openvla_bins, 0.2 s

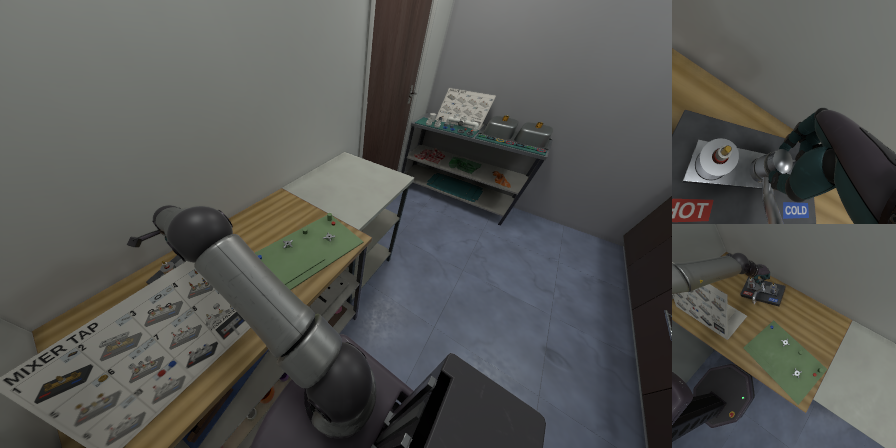R -571 89 851, -1 72 69, -74 -47 48, 13, tips 15 28 125, 15 68 125, 6 45 69, -10 42 62, -22 41 56. Base. Camera 756, 0 -73 -68

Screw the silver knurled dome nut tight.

128 128 128 128 128 128 50 128 126 128 127 131 128 128 128 128 128 128 128 128 128 128 128 128 128
